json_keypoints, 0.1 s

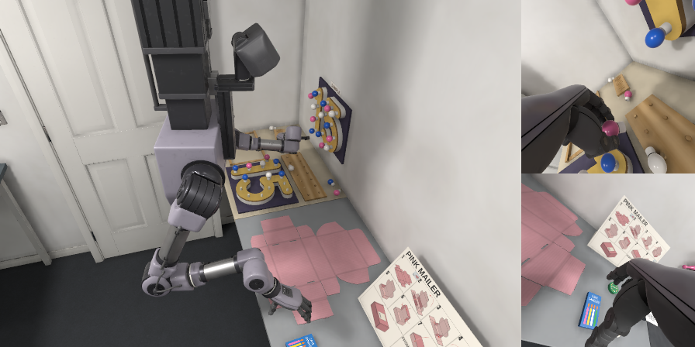R 295 -303 964, 1 -11 -99, 100 8 0, 96, tips 15 -12 123, 26 105 124, 5 106 125, -16 106 122, -40 102 103. L 326 665 936, -8 13 -99, 24 -96 -15, 23, tips 15 -27 124, 22 -65 125, 5 -65 125, -12 -42 56, -28 -39 51. Base. Camera 228 -957 2082, -2 78 -63, 100 1 -2
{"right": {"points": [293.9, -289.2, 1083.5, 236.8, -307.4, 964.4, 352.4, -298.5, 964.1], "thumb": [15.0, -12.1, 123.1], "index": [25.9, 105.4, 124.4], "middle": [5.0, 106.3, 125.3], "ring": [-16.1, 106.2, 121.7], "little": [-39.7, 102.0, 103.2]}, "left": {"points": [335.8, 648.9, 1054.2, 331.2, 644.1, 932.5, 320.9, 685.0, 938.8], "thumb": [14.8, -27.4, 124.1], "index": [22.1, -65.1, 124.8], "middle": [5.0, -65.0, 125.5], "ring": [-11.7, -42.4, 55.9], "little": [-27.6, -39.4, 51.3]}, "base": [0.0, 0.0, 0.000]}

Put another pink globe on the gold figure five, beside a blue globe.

{"right": {"points": [294.3, -289.4, 1083.8, 237.2, -307.5, 964.7, 352.8, -298.6, 964.4], "thumb": [15.0, -12.0, 123.1]}, "left": {"points": [351.0, 617.4, 1055.3, 327.4, 617.8, 936.8, 323.2, 644.9, 941.0], "thumb": [16.8, -46.5, 118.2], "index": [21.1, -56.9, 122.5], "middle": [5.0, -54.7, 121.5], "ring": [-11.6, -43.2, 55.6], "little": [-27.5, -39.8, 50.9]}, "base": [0.0, 0.1, 0.000]}
